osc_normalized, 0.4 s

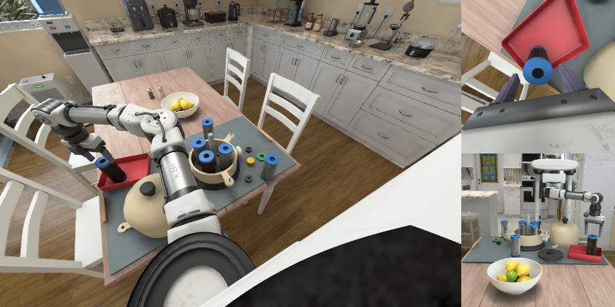R 833 258 162, 1 0 -100, -55 -84 -1, 79. Base. Head -27 49. Camera 240 -35 653, 58 -30 -75, -45 -89 0

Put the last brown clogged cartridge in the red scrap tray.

[-0.192, -0.393, 0.285, 0.000, 0.000, 0.000, -0.44, 0.000, 0.000, 0.000, 0.000, 0.000]
